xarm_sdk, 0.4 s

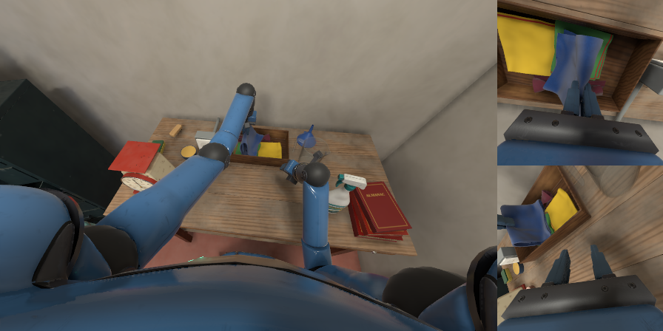R 495 -113 149, 55 20 -81, -30 -86 -42, 40. L 718 95 136, 4 2 -100, 1 100 2, 10. Base. Camera 101 8 751, 55 7 -83, 12 -99 0
right.set_servo_cartesian([494.6, -113.3, 149.4, -152.8, -24.3, -31.1])
right.set_gripper_position(364)
left.set_servo_cartesian([718.3, 95.3, 136.3, 178.6, 2.5, 179.6])
left.set_gripper_position(91)
base.move(0.0, 0.0, 0.0)

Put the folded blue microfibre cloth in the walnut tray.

right.set_servo_cartesian([494.6, -113.3, 149.4, -152.9, -24.2, -31.2])
left.set_servo_cartesian([718.5, 113.0, 119.1, 177.8, 2.8, 179.6])
left.set_gripper_position(67)
